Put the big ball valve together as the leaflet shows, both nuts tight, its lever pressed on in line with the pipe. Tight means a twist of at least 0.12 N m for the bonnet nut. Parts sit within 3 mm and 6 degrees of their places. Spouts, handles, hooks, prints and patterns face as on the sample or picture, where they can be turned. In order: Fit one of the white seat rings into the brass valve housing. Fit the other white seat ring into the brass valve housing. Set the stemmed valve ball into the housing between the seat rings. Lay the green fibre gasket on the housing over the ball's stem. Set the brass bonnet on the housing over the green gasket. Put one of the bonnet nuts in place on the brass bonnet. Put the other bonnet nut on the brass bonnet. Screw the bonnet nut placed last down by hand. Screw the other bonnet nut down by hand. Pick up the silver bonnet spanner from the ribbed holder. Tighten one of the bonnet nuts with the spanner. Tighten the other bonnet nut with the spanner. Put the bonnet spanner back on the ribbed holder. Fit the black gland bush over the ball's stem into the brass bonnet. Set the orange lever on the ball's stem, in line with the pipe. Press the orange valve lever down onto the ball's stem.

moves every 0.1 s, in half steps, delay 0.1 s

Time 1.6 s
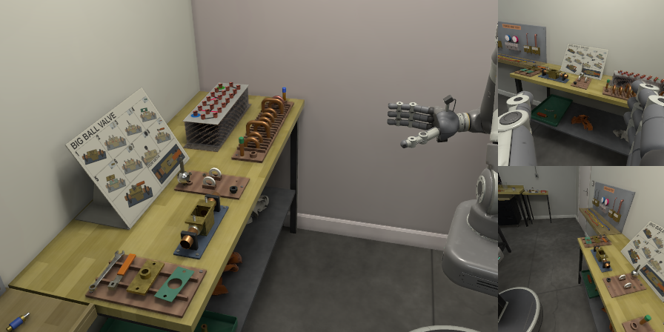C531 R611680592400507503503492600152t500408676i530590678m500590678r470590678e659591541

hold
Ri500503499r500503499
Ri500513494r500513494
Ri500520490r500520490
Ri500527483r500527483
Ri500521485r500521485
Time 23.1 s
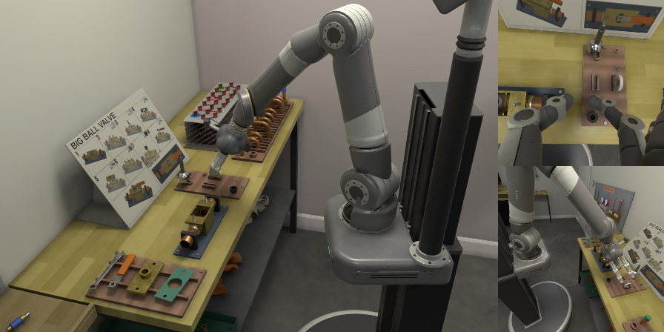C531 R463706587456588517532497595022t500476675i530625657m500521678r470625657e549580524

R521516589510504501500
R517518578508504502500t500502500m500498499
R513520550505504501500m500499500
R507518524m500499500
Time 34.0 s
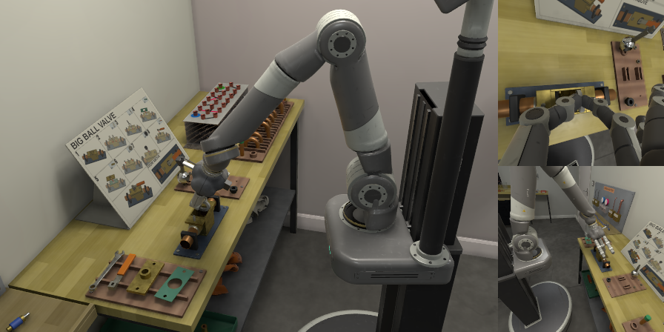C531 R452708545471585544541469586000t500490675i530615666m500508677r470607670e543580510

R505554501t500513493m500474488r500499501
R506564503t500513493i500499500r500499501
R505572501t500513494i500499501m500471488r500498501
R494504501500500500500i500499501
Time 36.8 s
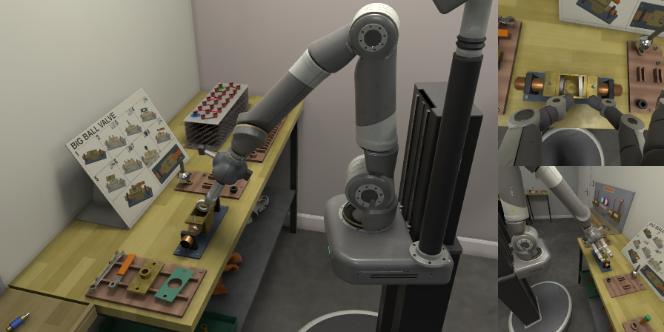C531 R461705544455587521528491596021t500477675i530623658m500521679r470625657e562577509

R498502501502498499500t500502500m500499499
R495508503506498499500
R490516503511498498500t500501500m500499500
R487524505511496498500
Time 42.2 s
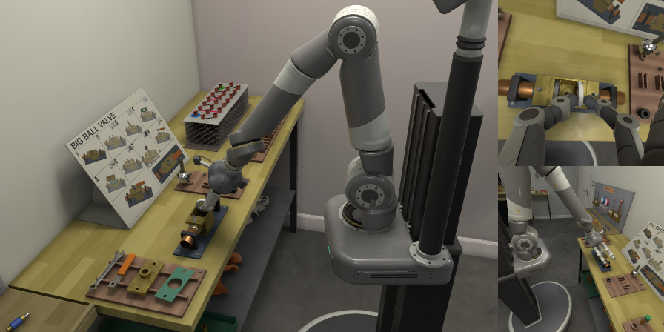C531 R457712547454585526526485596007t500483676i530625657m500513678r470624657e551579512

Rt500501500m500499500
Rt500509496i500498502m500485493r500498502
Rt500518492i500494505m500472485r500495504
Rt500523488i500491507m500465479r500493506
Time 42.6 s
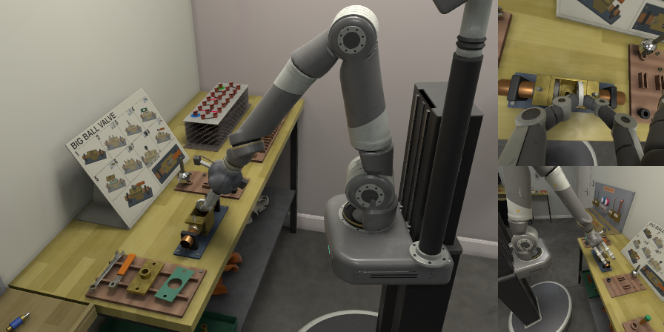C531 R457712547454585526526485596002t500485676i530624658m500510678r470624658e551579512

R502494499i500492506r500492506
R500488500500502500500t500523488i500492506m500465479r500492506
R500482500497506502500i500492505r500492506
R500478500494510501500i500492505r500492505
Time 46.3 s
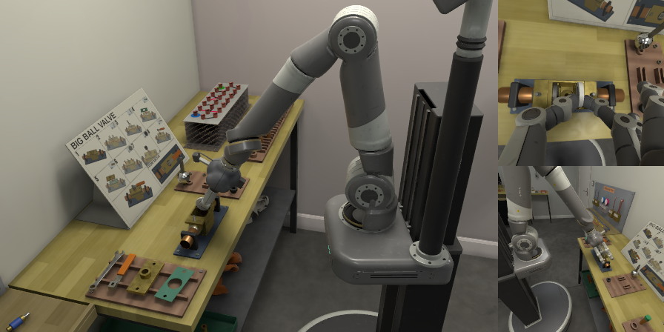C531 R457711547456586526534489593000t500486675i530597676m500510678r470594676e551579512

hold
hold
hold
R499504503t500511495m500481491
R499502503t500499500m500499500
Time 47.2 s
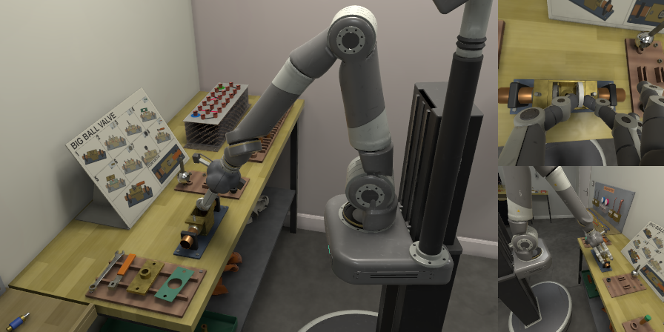C531 R457712547456586527534489593005t500484675i530597676m500512678r470594676e551579512

R494478501499500503500m500502500
R488470500499500505500i500502499m500502500r500502499
R488474500499500505500t500501500i500514492m500503500r500515492
R491484501498500504500t500500501i500520487r500520489
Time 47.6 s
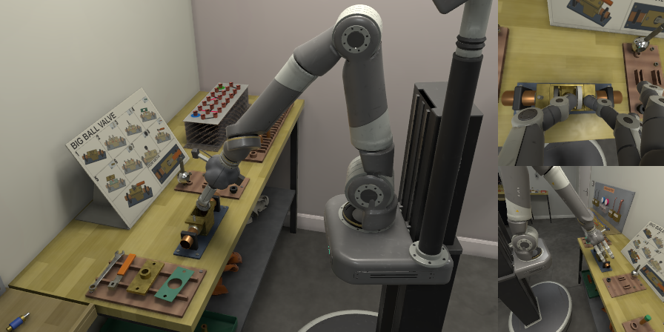C531 R456708547454585526535490593010t500481675i530598676m500515678r470595676e554578511

Ri500519487r500520488
Ri500513490r500515489
Rt500499500i500508493r500510492
Ri500505496r500506495
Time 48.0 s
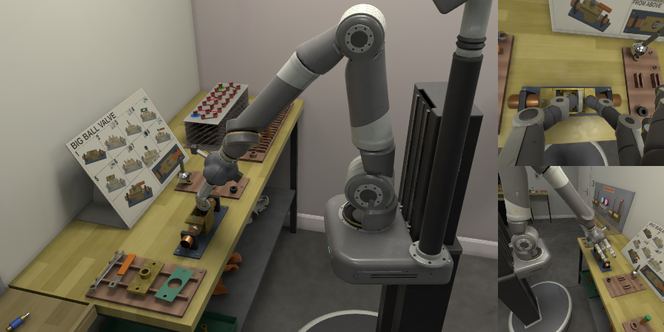C531 R454705547453584526535491593012t500481676i530619662m500517678r470618663e555578511

Rt500505500i500503497m500495500r500504497
Rm500494500
Rt500505500m500494500
Rt500505500i500503497m500494500
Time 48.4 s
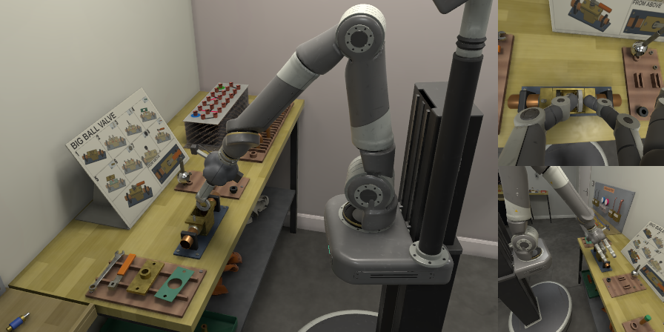C531 R454706547453584525535491593006t500484676i530622660m500514678r470625657e555578511

Rt500505500m500495500
R500506500t500503499m500495498
R500512500t500511495i500502498m500482491r500497502
R500518500t500515493i500496503m500477488r500491507
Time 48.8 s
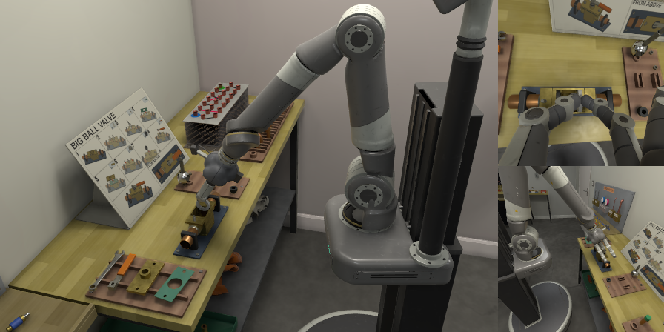C531 R455706547453584526535491593000t500488676i530620661m500509679r470625657e555578511

R501524497t500513495i500495504m500481491
R501530497t500508497i500498501m500487495r500492506
R502532499t500504499i500503498m500492498r500493505
Ri500506495r500498502
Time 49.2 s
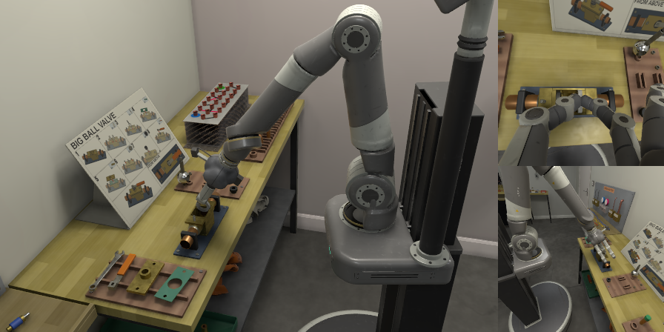C531 R454708547452584526535491593000t500489675i530612667m500508677r470616664e552578511

Ri500507494r500501499
Rt500505498i500506495r500503498
Ri500506495r500503498
R501512502
R501504502r500501499
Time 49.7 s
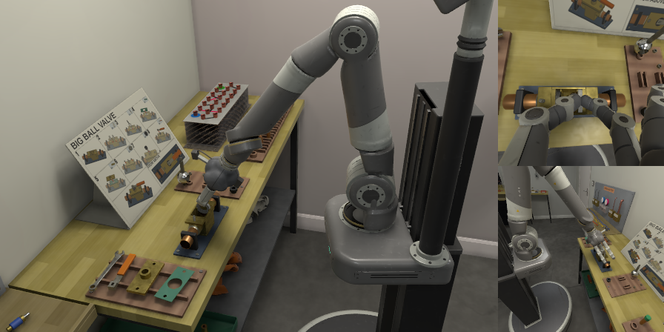C531 R454709547452584526535491593000t500489676i530615665m500507677r470616664e551578511

R501492502i500505496
R501484502
R499482498502500499500
R495490491512506489500t500506498m500491496
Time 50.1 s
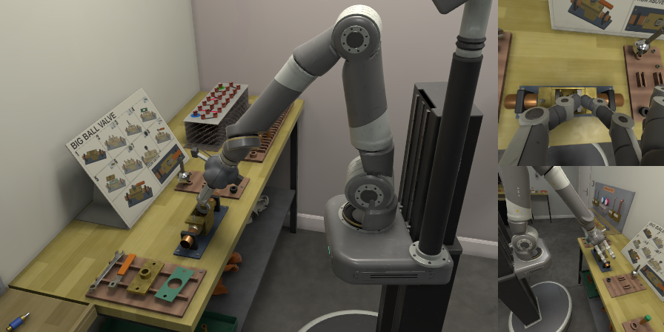C531 R455707547453584526535491593000t500489676i530617664m500508678r470616664e554578511

R490498487521514476500t500507497i500501499m500489495r500499501
R487500485526518473500m500488495r500498501
R490504490521514481500t500508496m500487494r500498502
R495512496t500509496i500501499m500486493r500498502
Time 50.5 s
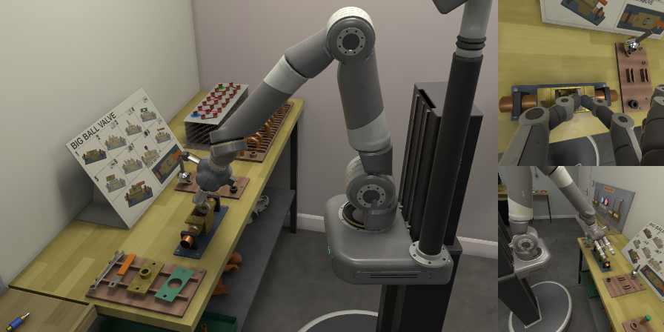C531 R453706545468586540540474588000t500489676i530617664m500507678r470616664e547579510

R500520500t500510496m500485493r500498502
R502522499t500503499i500495503m500495498r500492505
R502528499499500498500t500501499i500498501m500497499r500496503
R503538501i500502499
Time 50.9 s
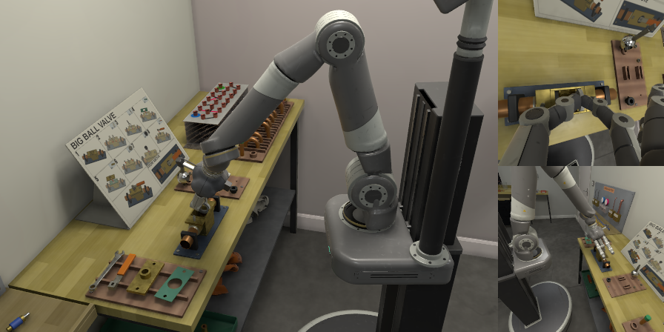C531 R453708545471585545542469585000t500489676i530613667m500508678r470612667e542580510

R501544502i500507495r500499500
R503544501r500502498e468508509
R503542501i500505496r500502498
R503542501m500495499r500501499
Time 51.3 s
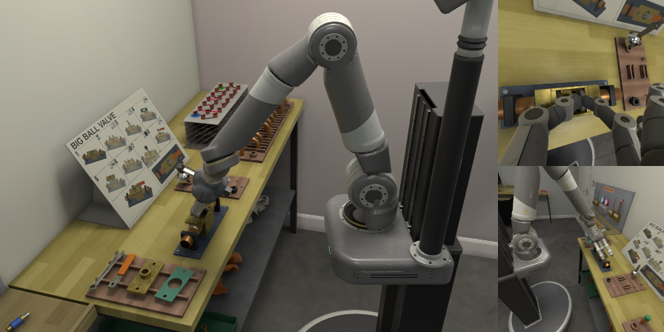C531 R453713545472585545542468585000t500489675i530613667m500509677r470609669e538582510

R503534501i500503497
R503532501t500506497i500505496m500488496r500501500
R503530501t500515492i500504497m500475488r500499501
Rt500516493i500503497m500473488r500496502
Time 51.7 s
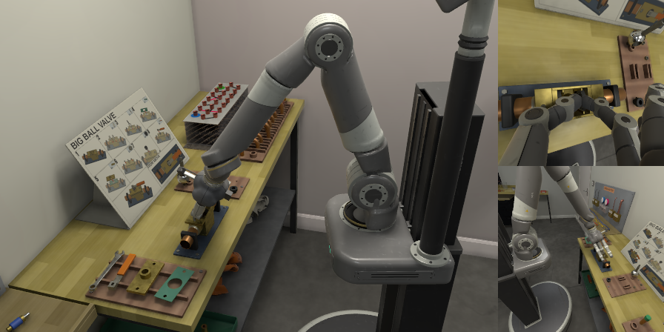C531 R453715544471585545541469586000t500490675i530612668m500509676r470611667e536582510

Rt500516493i500502499m500472488r500497502
Rt500516492i500501499m500471487r500496502
Rt500517492m500470486r500496502
R503520501t500513494i500502498m500475489r500499501
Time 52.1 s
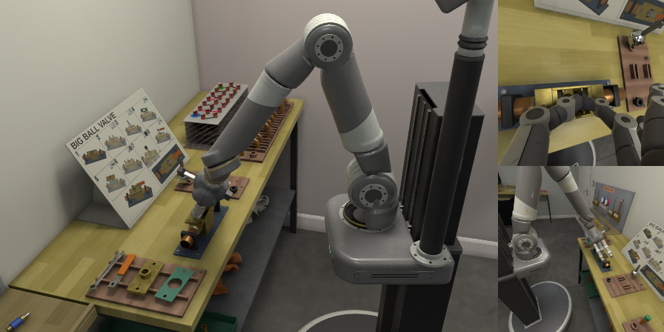C531 R453716544471584545542469585000t500492674i530613667m500509676r470608670e536582510

R503508501t500500498i500506495m500492497r500509494
R500482504497502499500t500486501i500510492m500510501r500517488
R495448512498506501500t500483501i500510492m500516502r500515488
R483436535496518505500t500485501r500511491
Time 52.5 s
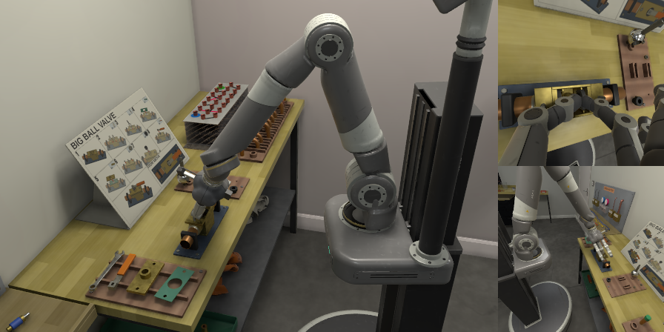C531 R453714545472585545542469585000t500488674i530618662m500509676r470614665e538582510

R469450566493532508500r500505496
R460464587494540510500
R460468595495542512500t500499500
R461468594496542514500
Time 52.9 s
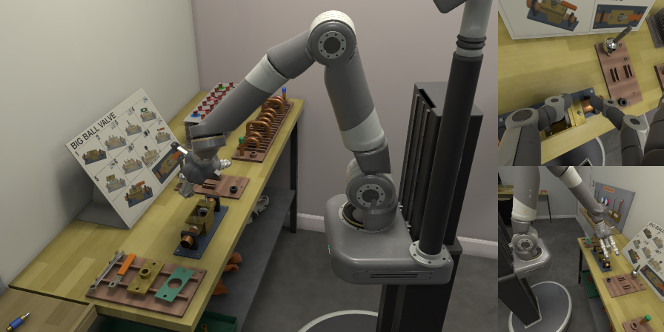C531 R447703558477585547561475575027t500473675i530625657m500524678r470625657e539581513

R460470592495542512500
R460470592494542513500
R460472592495542515500
R463486588495540512500
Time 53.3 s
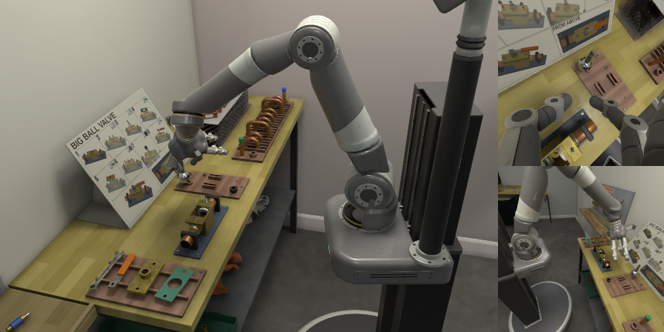C531 R439695579485586549584485552028t500473675i530625657m500524678r470625657e529585518

R464506578497536511500e446534535
R475522553500524507500
R492526523500510504500
R499520503
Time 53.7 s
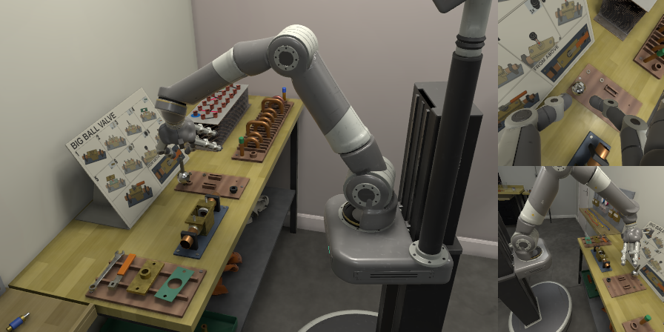C531 R432696596492586550596492528028t500473675i530625657m500524678r470625657e519592526

hold
hold
hold
R500508504
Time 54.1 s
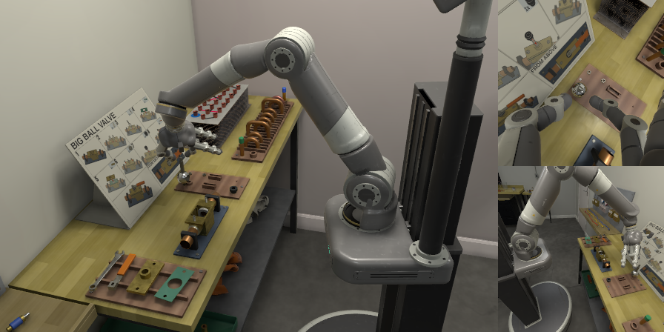C531 R432698596492586550596493527028t500473675i530625657m500524678r470625657e517593526

R500518512
R498532520
R496538525
R497538523499500498500
